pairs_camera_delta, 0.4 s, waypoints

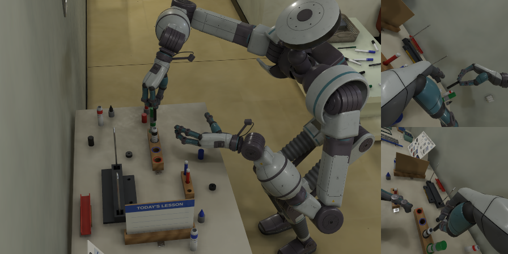R -137 -94 1972, -5 78 62, -63 46 -63, 3, tips 21 44 153, 33 66 154, 9 69 155. L 11 -15 1977, -60 -54 59, 80 -40 44, 119, tips 22 14 152, 34 -130 153, 9 -130 154. Base. Camera 1384, 4 -78 -62

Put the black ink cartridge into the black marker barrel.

R: position x=-4 y=+41 z=+25 rotation rx=+0.0 ry=+0.0 rz=+0.1 grip=-3 thumb thumb_x=-1 thumb_y=+5 thumb_z=-1 index index_x=+0 index_y=+0 index_z=+0 middle middle_x=+0 middle_y=-3 middle_z=-1 | L: thumb thumb_x=+0 thumb_y=+0 thumb_z=+0 index index_x=+0 index_y=+0 index_z=+0 middle middle_x=+0 middle_y=+0 middle_z=+0 | base forward=+0 left=+0 turn_left=+0.0
